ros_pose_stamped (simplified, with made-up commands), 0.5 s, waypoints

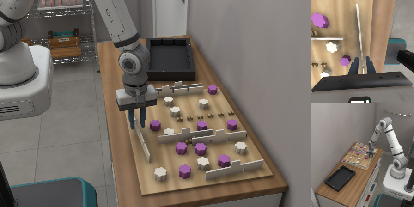R 432 -226 46, 0 0 -100, -100 -9 0, 22. Base. Camera 325 -1080 723, 15 80 -57, 98 -19 -1
pose: {position: {x: 0.4321, y: -0.2259, z: 0.0455}, orientation: {x: 0.738, y: -0.674, z: 0.000, w: 0.000}}
gripper: {position: 0.0216}
base: {forward: 0.0000, left: 0.0000, turn_left: 0.000}

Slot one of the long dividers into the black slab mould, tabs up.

pose: {position: {x: 0.4321, y: -0.2259, z: 0.0457}, orientation: {x: 0.741, y: -0.671, z: 0.000, w: 0.000}}
gripper: {position: 0.0000}
base: {forward: 0.0002, left: 0.0000, turn_left: 0.000}
